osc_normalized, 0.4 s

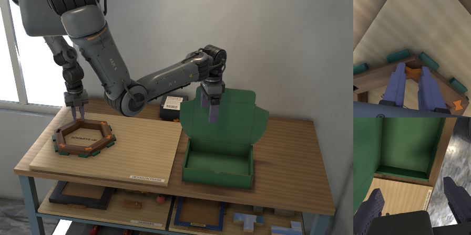R 463 12 271, 0 0 -100, 0 -100 0, 94. L -4 393 59, 1 -4 -100, 99 16 0, 23. Base. Camera 64 -1164 1007, 20 83 -53, 98 -21 3

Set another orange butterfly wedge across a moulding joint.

[0.000, 0.000, 0.000, 0.000, 0.000, 0.000, -1.00, -0.001, -0.007, -0.011, 0.045, 0.006, 0.000, 0.20, 0.000, 0.000, 0.000]
